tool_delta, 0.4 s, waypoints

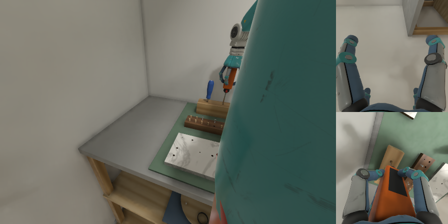R 308 191 632, -1 100 2, -68 1 -74, 37, tips 0 -28 121, 26 0 122, 0 23 122, -25 0 122. L -328 287 26, -23 -2 97, 68 71 18, 126, tips 0 86 115, 86 0 115, 0 -86 115, -86 0 115. Base. Head -59 30. Camera 400, 0 50 86, 100 0 0

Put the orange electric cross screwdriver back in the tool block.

R500501507500501500486t500536475i453500457m500455456r547501457 L499500499500500500500t500500500i500500500m500500499r500500500 B500500500
